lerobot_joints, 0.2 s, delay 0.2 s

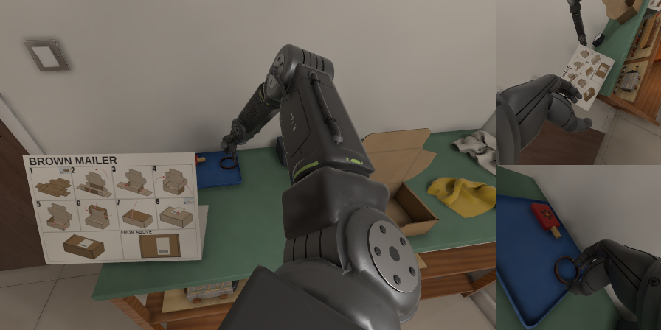R joints -59 126 -5 74 143 -2 5, 510 -592 77, 0 0 -100, 90 -43 0, 32, tips 13 17 105, 17 62 105, 3 62 105, -11 62 102, -23 64 92. L joints 76 84 -68 118 -53 55 121, 435 241 290, 25 -23 -94, -15 95 -27, 40, tips 12 -13 104, 17 -66 105, 3 -66 106, -11 -66 102, -23 -68 92. Torso joints 715. Base. Head -57 41. Camera 98 -71 613, 40 -63 -66, -84 -54 0
{"right_j1.pos": -58.6, "right_j2.pos": 126.1, "right_j3.pos": -5.4, "right_j4.pos": 74.2, "right_j5.pos": 143.4, "right_j6.pos": -2.4, "right_j7.pos": 4.7, "right_grip.pos": 40, "right_thumb_x.pos": 12.7, "right_thumb_y.pos": 16.9, "right_thumb_z.pos": 104.6, "right_index_x.pos": 17.4, "right_index_y.pos": 61.5, "right_index_z.pos": 105.2, "right_middle_x.pos": 3.2, "right_middle_y.pos": 61.8, "right_middle_z.pos": 105.2, "right_ring_x.pos": -10.6, "right_ring_y.pos": 62.2, "right_ring_z.pos": 102.2, "right_little_x.pos": -23.3, "right_little_y.pos": 64.2, "right_little_z.pos": 91.9, "left_j1.pos": 76.3, "left_j2.pos": 84.0, "left_j3.pos": -68.1, "left_j4.pos": 117.8, "left_j5.pos": -52.6, "left_j6.pos": 55.0, "left_j7.pos": 121.4, "left_grip.pos": 49, "left_thumb_x.pos": 12.4, "left_thumb_y.pos": -13.4, "left_thumb_z.pos": 104.2, "left_index_x.pos": 17.5, "left_index_y.pos": -65.6, "left_index_z.pos": 105.3, "left_middle_x.pos": 3.4, "left_middle_y.pos": -65.8, "left_middle_z.pos": 105.5, "left_ring_x.pos": -10.8, "left_ring_y.pos": -65.6, "left_ring_z.pos": 101.9, "left_little_x.pos": -23.3, "left_little_y.pos": -67.7, "left_little_z.pos": 91.7, "t1.pos": 715.3, "forward.pos": 0.0, "left.pos": 0.0, "turn_left.pos": 0.0, "pan.pos": -57.3, "tilt.pos": 41.4}

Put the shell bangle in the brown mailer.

{"right_j1.pos": -60.0, "right_j2.pos": 125.7, "right_j3.pos": -4.2, "right_j4.pos": 73.4, "right_j5.pos": 142.4, "right_j6.pos": -2.4, "right_j7.pos": 5.3, "right_grip.pos": 40, "right_thumb_x.pos": 12.8, "right_thumb_y.pos": 16.8, "right_thumb_z.pos": 104.6, "right_index_x.pos": 17.4, "right_index_y.pos": 61.8, "right_index_z.pos": 105.2, "right_middle_x.pos": 3.3, "right_middle_y.pos": 61.9, "right_middle_z.pos": 105.3, "right_ring_x.pos": -10.6, "right_ring_y.pos": 62.6, "right_ring_z.pos": 102.2, "right_little_x.pos": -23.3, "right_little_y.pos": 64.0, "right_little_z.pos": 91.9, "left_j1.pos": 74.5, "left_j2.pos": 83.9, "left_j3.pos": -67.1, "left_j4.pos": 117.7, "left_j5.pos": -52.8, "left_j6.pos": 54.7, "left_j7.pos": 120.9, "left_grip.pos": 50, "left_thumb_x.pos": 12.4, "left_thumb_y.pos": -14.1, "left_thumb_z.pos": 104.1, "left_index_x.pos": 17.5, "left_index_y.pos": -65.4, "left_index_z.pos": 105.3, "left_middle_x.pos": 3.4, "left_middle_y.pos": -65.8, "left_middle_z.pos": 105.5, "left_ring_x.pos": -10.8, "left_ring_y.pos": -66.0, "left_ring_z.pos": 101.8, "left_little_x.pos": -23.2, "left_little_y.pos": -67.2, "left_little_z.pos": 91.6, "t1.pos": 689.9, "forward.pos": 0.1, "left.pos": 0.0, "turn_left.pos": 0.0, "pan.pos": -57.2, "tilt.pos": 41.4}
